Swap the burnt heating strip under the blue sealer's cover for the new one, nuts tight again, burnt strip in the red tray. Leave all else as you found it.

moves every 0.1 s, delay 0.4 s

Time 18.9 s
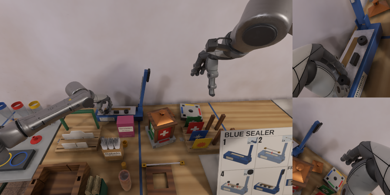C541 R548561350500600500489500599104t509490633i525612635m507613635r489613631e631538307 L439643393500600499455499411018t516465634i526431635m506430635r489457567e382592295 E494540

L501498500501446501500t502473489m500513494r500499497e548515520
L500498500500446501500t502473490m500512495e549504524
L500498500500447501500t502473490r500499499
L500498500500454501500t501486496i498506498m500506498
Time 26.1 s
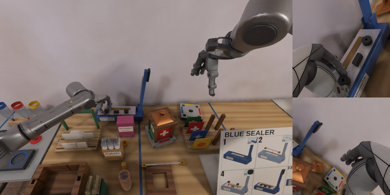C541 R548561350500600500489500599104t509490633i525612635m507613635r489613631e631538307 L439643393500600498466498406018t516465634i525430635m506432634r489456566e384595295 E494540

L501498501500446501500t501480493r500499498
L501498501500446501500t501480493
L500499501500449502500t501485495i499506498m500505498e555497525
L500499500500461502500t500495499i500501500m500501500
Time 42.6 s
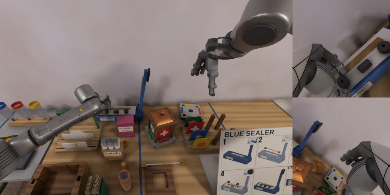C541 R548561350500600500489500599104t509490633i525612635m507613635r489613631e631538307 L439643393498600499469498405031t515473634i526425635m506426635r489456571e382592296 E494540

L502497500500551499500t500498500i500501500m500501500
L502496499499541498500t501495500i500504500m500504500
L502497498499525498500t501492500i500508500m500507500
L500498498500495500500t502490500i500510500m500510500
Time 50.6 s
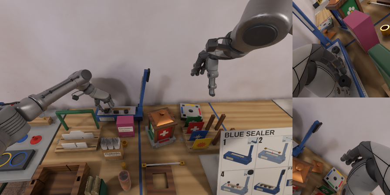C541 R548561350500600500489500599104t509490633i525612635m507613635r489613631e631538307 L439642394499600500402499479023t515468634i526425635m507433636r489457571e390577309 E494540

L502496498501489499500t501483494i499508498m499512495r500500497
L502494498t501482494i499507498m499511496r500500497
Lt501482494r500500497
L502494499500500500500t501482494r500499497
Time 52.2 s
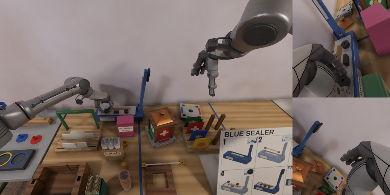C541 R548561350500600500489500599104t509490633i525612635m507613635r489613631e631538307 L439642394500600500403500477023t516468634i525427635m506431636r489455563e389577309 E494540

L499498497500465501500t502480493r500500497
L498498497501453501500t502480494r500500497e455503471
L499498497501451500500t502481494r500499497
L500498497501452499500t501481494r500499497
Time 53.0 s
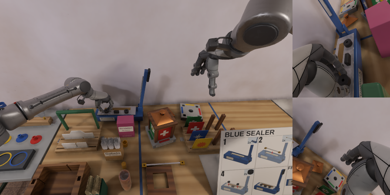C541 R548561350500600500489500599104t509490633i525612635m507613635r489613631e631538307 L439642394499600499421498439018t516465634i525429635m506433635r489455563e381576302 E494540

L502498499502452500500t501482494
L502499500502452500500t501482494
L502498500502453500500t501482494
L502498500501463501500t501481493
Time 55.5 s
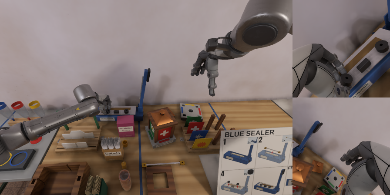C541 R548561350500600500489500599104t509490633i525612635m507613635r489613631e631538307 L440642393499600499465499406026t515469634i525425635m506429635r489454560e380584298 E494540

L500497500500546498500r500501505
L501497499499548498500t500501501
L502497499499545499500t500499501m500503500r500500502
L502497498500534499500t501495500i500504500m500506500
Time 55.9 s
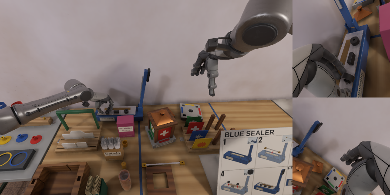C541 R548561350500600500489500599104t509490633i525612635m507613635r489613631e631538307 L439643394498600500414498448030t515472634i525424635m507426635r489457568e382574304 E494540

L501498498500514500500t501492500i500508500m500509500
L499499498499484501500t502490500i500510500m500505500
L498499498499462501500t501496500i500503500m500505500
L496500497500453500500t501496500i500497500m500504500e456499471
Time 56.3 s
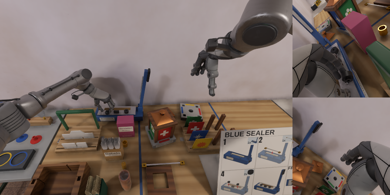C541 R548561350500600500489500599104t509490633i525612635m507613635r489613631e631538307 L439642394501600501400501510024t515469634i526427635m507431635r489457571e398574315 E494540

L497500498501452500500t500498499i499503499m500502499e463495474
L500500498501454500500t501491497i499509498m500503498r500499498e474504478
L502500498501455499500t501485494i498513497m499506496r500500497e485521479
L501500498502454499500t501483494i498513497m499507497r500500497
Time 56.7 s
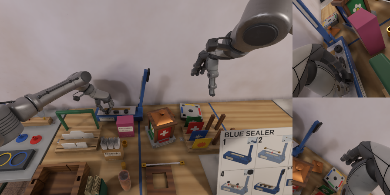C541 R548561350500600500489500599104t509490633i525612635m507613635r489613631e631538307 L439642394499600499406499466014t516463634i526429636m507437636r489457571e386574308 E494540

L500499498502453499500t501485494i498513496r500500497
L500500498501452500500t500488495r500500497
L500500499501451500500t500489496i497514496m500502500r500500497
L501500499501451501500t500489496i497515496r500500497
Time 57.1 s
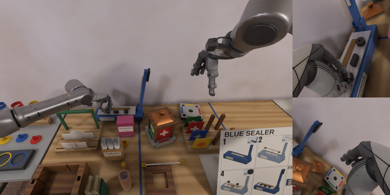C541 R548561350500600500489500599104t509490633i525612635m507613635r489613631e631538307 L439642394499600499448499415002t518455632i526431636m506443632r489457569e378580299 E494540

L501500499501454501500t500488495m500502499r500499497
L501500499501464501500t501487495i498516495m500502499r500499497
L500499498500476501500t501487495m500502499
L499497498500488501500t501487495r500499498
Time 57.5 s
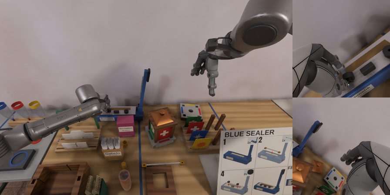C541 R548561350500600500489500599104t509490633i525612635m507613635r489613631e631538307 L439642394501600499515499401000t518454632i526431636m506445632r489457565e386592299 E494540

L499496499t501487495
Lt500493498i497512497m500499501r500499499
Lt500498500i497509498m501497502r500498499
Lt500497499
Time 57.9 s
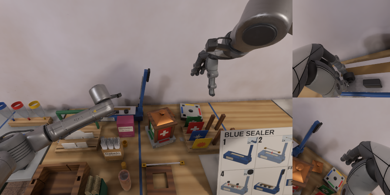C541 R548561350500600500489500599104t509490633i525612635m507613635r489613631e631538307 L439642394500600500551500414000t518454632i528432636m506446631r489455561e395597302 E494540

L500499499i498507498m500497501
L500497498t500498499i499505498m500497501r500501501
L500489497500502500500r500501502
L500481496500506500500r500501503
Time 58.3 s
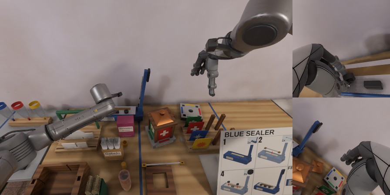C541 R548561350500600500489500599104t509490633i525612635m507613635r489613631e631538307 L439641394500600500551500414002t517457633i526433636m507444633r489453560e395597303 E494540

L501479494500512500500t501493498i499505499m500501500e486487499
L502481492500516500500t501491497m500502499r500500499e483486497
L502483490500518500500t501491497i499506498e482487495
L503483491500519499500t501493498
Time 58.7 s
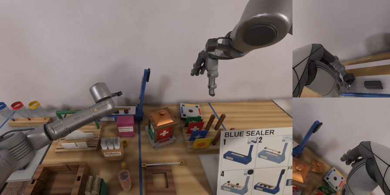C541 R548561350500600500489500599104t509490633i525612635m507613635r489613631e631538307 L440637393500600500548500412005t517458633i526433636m507441634r489454562e393595302 E494540

L503483491500519499500t501493498i499508498m500501500
L503483491500519500500t501490496i498509497m500502499r500499499
L502484490500519500500t501492497i498508498m500501500
L501484489499518499500t501495498i499507498m500499500
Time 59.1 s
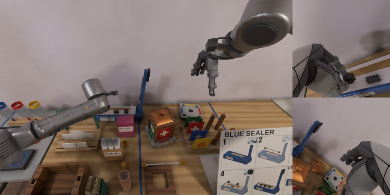C541 R548561350500600500489500599104t509490633i525612635m507613635r489613631e631538307 L441630390500600500524500403002t518456633i526432636m507443633r489454561e386590300 E494540

L500484488499518499500t501494498i499508498
L499484486500519500500t501493498m499500500
L497484484500519500500t501490496i498509497m500502499
L494485481500518499500t502488496i498510497
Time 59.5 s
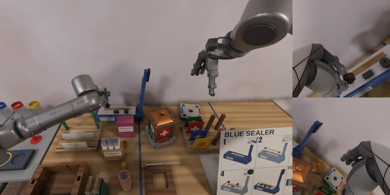C541 R548561350500600500489500599104t509490633i525612635m507613635r489613631e631538307 L442622385500600500493500400002t518456633i526432636m507443633r489453560e379584297 E494540

L491486478500518499500t502488495i498511497m500502499
L488487474499518500500t502488495m500502499
L484487470499519500500t502489496m500502500e475475477
L480489465499519499500t501491497m500501500
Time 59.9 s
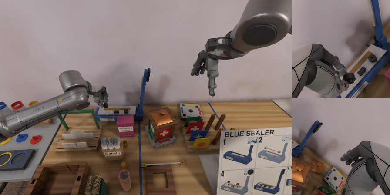C541 R548561350500600500489500599104t509490633i525612635m507613635r489613631e631538307 L441617380500600501469500405001t518455633i526432636m507444632r489453560e371578292 E494540

L475491460499518499500t501492497
L472494456499517500500t501493498i498510497m500499501
L471500456499517500500t501495499i498508498m500498501
L472506459499518500500t501497499i498507498m500497501
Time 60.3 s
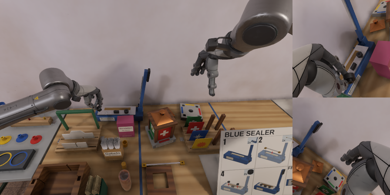C541 R548561350500600500489500599104t509490633i525612635m507613635r489613631e631538307 L435612367500600501444500417000t518455633i526432637m507445633r489453560e360568282 E494540

L474513464499519500500t501498499i499506498m500497501r500501501
L478518469499518500500t501499499i499505498r500501503
L481524473498518500500t501499500m500498501r500502504
L483529477498519500500t502493498m500501500
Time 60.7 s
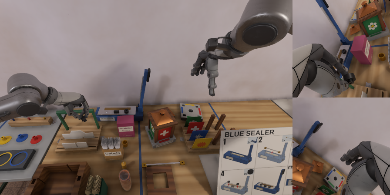C541 R548561350500600500489500599104t509490633i525612635m507613635r489613631e631538308 L424611350499600501424500435002t517456633i526433637m507443633r489453560e351558264 E494540

L486533482499519500500t502487496i499506499m500503499r500500501
L489536484499519500500t503484494i499508498m500505498r500499498
L490538486499518500500t502488495m500503498
L491539488500518500500t501493498i498511497m500501500r500499497
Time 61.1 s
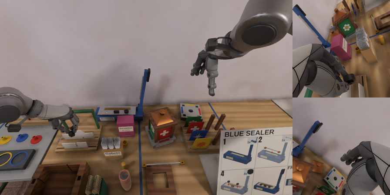C541 R548561350500600500489500599104t509490633i525612635m507613635r489613631e631538308 L415621338500600501409500458005t517458634i526434636m507441634r489455564e348555256 E494540

L491539488500519501500t501496499i498510498m500499501
L492538489500518501500t501497499i499508498m500498501r500500499
L494535491500514500500t501498499i499506498m500498501r500501501
L495530494500510500500t501499499i499505498r500501503
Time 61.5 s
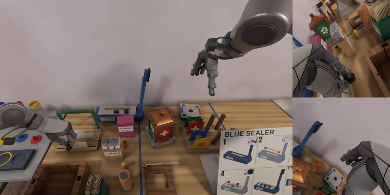C541 R548561350500600500489500599104t509490633i525612635m507613635r489613631e631538308 L411638332501600500401501484000t518455633i526432637m507445633r489454562e349564256 E494540

L497522496500505501500t501499500m500498501r500501504
L499516498r500501504e504507506
L501511499t501496499m500499500
L501508499t501496499i500502500r500500501
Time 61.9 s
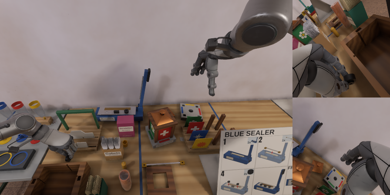C541 R548561350500600500489500599104t509490633i525612635m507613635r489613631e631538308 L408654329501600500400501507004t517458634i526434636m507442634r489455563e351573258 E494540

Lt500499500i500501500r500500499
Lt500501500i499500500
Li500499500m500499500
Lt500502500
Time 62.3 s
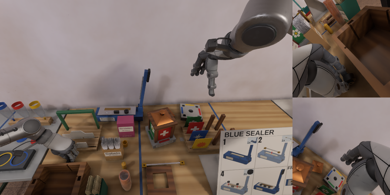C541 R548561350500600500489500599104t509490633i525612635m507613635r489613631e631538308 L408659329500600500400500507005t517458634i526434636m507441635r489456566e352575260 E494540

Li500499499m500498500
Lt499504500i500497499m500496500
Lt499507500i500494500m500491501r500500502
Lt498510500i500492500m500488501r500501504
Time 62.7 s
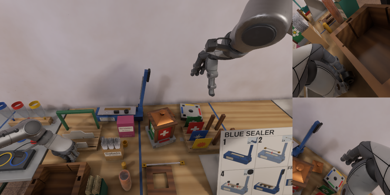C541 R548561350500600500489500599104t509490633i525612635m507613635r489613631e631538308 L408659328500600500400500507007t517460634i526433636m507441635r489456565e352576259 E494540

Lt498511500i500491500m500487500r500501505
Lt499508500i500495500
Lt499505500m500496500r500500502
Li500501500
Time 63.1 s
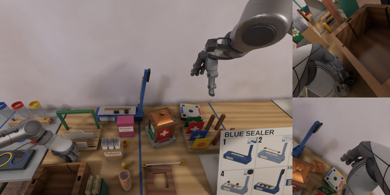C541 R548561350500600500489500599104t509490633i525612635m507613635r489613631e631538308 L408659329500600500400500507022t516467634i526427636m507431635r489456567e352576259 E494540

Lr500500501
hold
hold
L498496496
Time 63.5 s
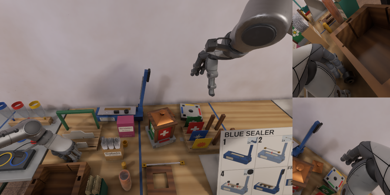C541 R548561350500600500489500599104t509490633i525612635m507613635r489613631e631538308 L408659329500600500400500507037t514476634i526423636m507423635r489457571e352576259 E494540

L496492493
L495490494
L496492498
L495495500
L495497500
L495497500
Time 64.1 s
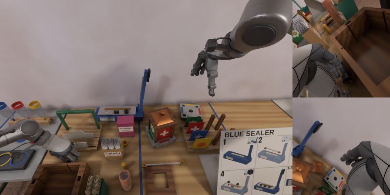C541 R548561350500600500489500599104t509490633i525612635m507613635r489613631e631538308 L406657327500600500400500507037t514476634i526423636m507423635r489457571e351573257 E494540

L495497499
L494497499
L494497500
L494498500
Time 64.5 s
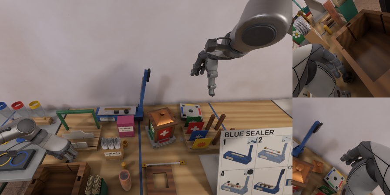C541 R548561350500600500489500599104t509490633i525612635m507613635r489613631e631538308 L404656327500600500400500507037t514476634i526423636m507423635r489457571e351572257 E494540

L495498500
L494498500
L494499500
L494499499
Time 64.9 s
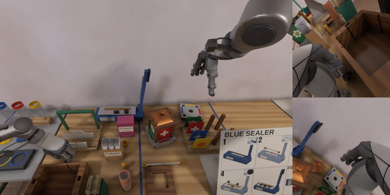C541 R548561350500600500489500599104t509490633i525612635m507613635r489613631e631538308 L401655327500600500400500507037t514476634i526423636m507423635r489457571e350571256 E494540

L495498499
L496495500
L499491500
L503487499
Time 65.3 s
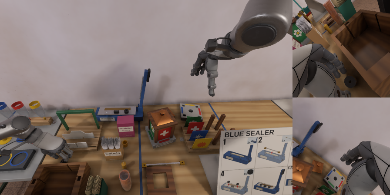C541 R548561350500600500489500599104t509490633i525612635m507613635r489613631e631538308 L399654328500600500400500507037t514476634i526423636m507423635r489457571e350571256 E494540

L506485498
L504489498
L502495499
hold
